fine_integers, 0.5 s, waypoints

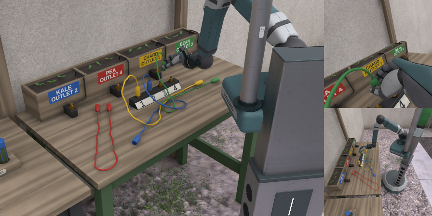R 557 340 990, 26 82 -52, 95 -31 0, 15, tips 16 31 124, 22 62 125, 4 62 125. Base. Camera -1054 592 1783, 84 -13 -53, -14 -99 1
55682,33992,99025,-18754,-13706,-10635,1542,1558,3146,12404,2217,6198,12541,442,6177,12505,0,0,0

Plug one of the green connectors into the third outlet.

54535,35131,96706,-18480,-13768,-10584,18,1898,6179,11099,2032,4216,11730,474,4983,11988,7,0,-5
